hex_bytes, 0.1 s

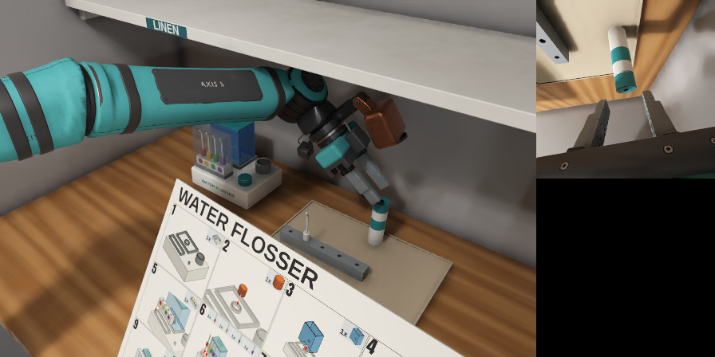R 198 464 651, 65 67 -36, 47 1 88, 44. Camera 1456, 0 56 83, 100 0 0

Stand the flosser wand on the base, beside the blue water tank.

7F8800803800800800989
